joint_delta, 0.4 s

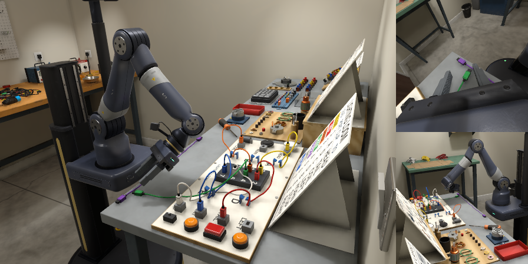R joints 7 38 93 -44 86 -40, 378 -194 63, -51 -63 -58, -78 63 0, 52. Torso joints 440. Base. Camera 924 -781 511, -46 81 -37, 88 48 -6

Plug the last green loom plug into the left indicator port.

R546544430580557549471 B500500500
